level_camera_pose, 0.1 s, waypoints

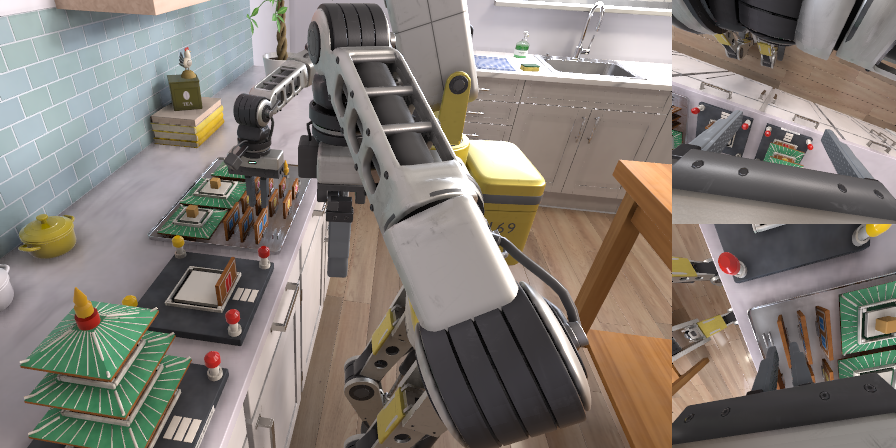R -156 498 841, 0 100 -1, -99 0 14, 17. L 14 283 410, 0 100 0, -2 0 -100, 110. Base. Camera 1516, 2 55 84, 100 -4 0
R461624460500600499401500514017 L503571353500600500498500400110 B500500500

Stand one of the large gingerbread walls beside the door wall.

R461628463500600500401500514017
